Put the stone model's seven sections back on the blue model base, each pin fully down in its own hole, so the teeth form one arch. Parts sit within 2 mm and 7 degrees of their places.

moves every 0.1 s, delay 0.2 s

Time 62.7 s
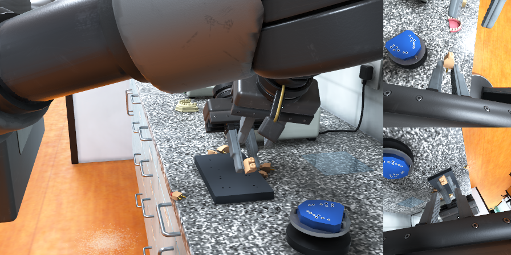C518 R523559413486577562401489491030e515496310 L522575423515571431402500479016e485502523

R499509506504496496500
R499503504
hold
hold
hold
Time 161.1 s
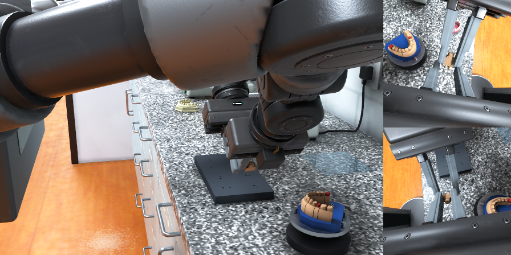C518 R522571422489571570598498518016e518497316 L522575423515571431402500479035e485513526

L499505505
hold
hold
hold
R502497497499502501500 L499495504
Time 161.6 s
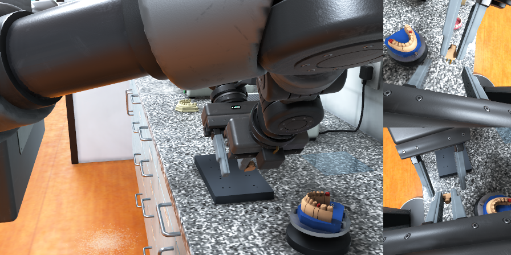C518 R522571422489571570598498518016e518497316 L521577425515571431402500479059e484515528

R505494494497505504500 L498491509501500500500
R512495494492513510500 L495487515506500501500
R519498495486522517500 L492486518512500503500
R525502498482531522500e502480529 L489488519520500504500
R528504500480536523500 L487493518526500506500
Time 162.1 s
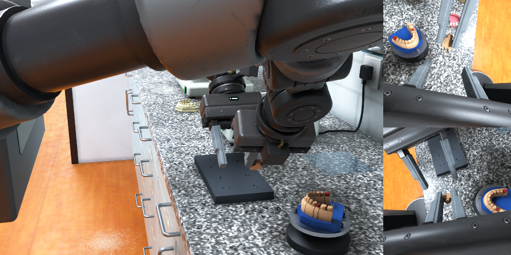C518 R525570420490575566599509504016e517495316 L520573430514575435402500479059e482511530

R530506501479540522500 L486494517530500507500e508445454
R530506501479542520500 L486493517531500507500
R531505501479544517500 L486492517530500506500
R530505501479545514500 L487492516527500505500
R530505502480546511500 L490494513520500504500
